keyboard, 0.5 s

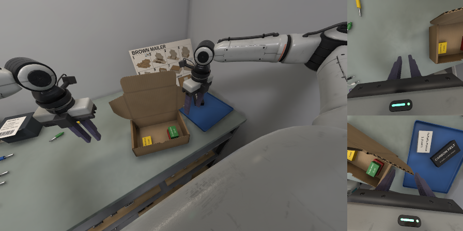R 93 411 418, -3 100 3, 76 0 65, 69. L -305 392 239, 0 100 0, 96 0 26, 24. Base. Head -31 48. Camera 515, 0 74 67, 100 0 0

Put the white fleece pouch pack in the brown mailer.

R> d37 f9 w86 k1 q5 l1
